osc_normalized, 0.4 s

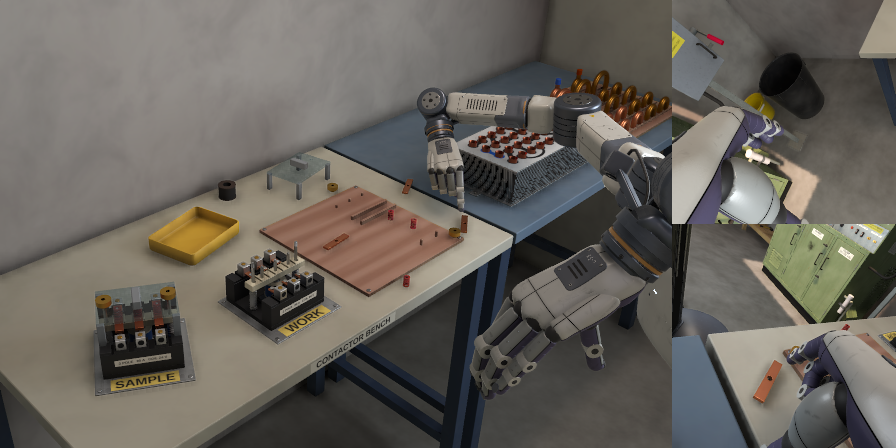R 279 -610 32, -18 26 -95, 22 95 22, 67, tips 15 -9 123, 15 102 125, 6 44 74, -10 39 65, -22 39 59. L 527 337 390, 0 0 -100, -100 0 0, 96, tips 15 12 123, 21 -106 124, 4 -106 125, -13 -107 122, -28 -104 102. Base. Camera 836 895 904, -16 -84 -51, -99 17 3

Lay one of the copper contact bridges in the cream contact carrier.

[0.092, -0.125, 0.048, -0.173, 0.062, -0.473, 0.32, 0.006, 0.079, -0.105, 0.008, -0.097, -0.093, 0.000, 0.000, 0.000, 0.000, 0.000, 0.000, 0.000, 0.000, 0.000, 0.000, 0.000, 0.000, 0.000, 0.000, 0.000, -1.00, 0.000, 0.000, 0.000, 0.000, 0.000, 0.000, 0.000, 0.000, 0.000, 0.000, 0.000, 0.000, 0.000, 0.000, 0.000, 0.000, 0.000, 0.000]
